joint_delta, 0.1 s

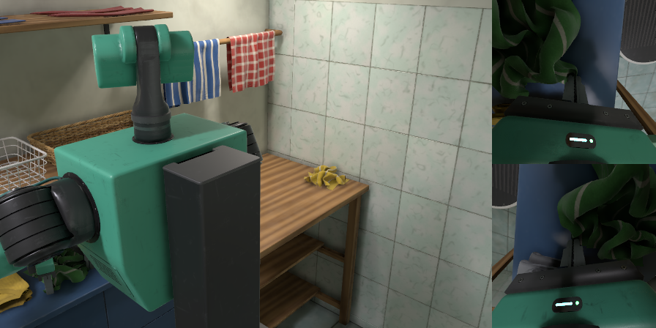R joints 63 26 -92 88 64 -74 -57, 573 -84 14, 4 3 -100, 84 55 5, 2. L joints 53 25 -80 91 55 -83 -44, 548 67 14, 3 -2 -100, -94 34 -4, 2. Torso joints 710. Base. Camera -681 517 894, 63 -67 -38, -73 -68 0

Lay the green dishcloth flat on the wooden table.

R498499498496500501498499 L499499500497501501498498 B500500500
